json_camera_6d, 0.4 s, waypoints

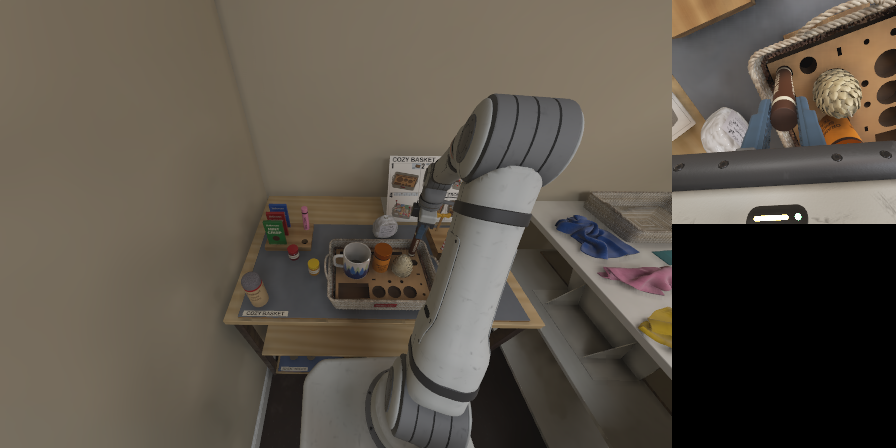R 289 28 779, 1 72 70, -27 67 -69, 24. Base. Camera 748, 0 -71 -70
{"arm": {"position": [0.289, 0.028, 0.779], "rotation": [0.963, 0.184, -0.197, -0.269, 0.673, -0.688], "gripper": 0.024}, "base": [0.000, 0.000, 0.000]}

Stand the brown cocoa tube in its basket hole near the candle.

{"arm": {"position": [0.289, 0.042, 0.792], "rotation": [0.963, 0.184, -0.197, -0.269, 0.673, -0.688], "gripper": 0.000}, "base": [0.000, 0.000, 0.000]}
